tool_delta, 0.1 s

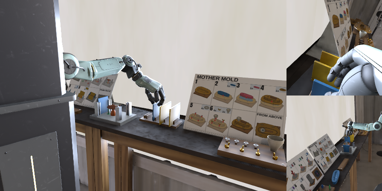R 74 289 1059, 20 94 28, 86 -4 -51, 22, tips 20 36 149, 31 77 150, 8 77 150, -13 48 80. Base. Camera 402, 0 23 97, 100 -1 0

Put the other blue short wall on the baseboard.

R497500507500500500501t500499500i500501500m500501500r500500500 B500500500
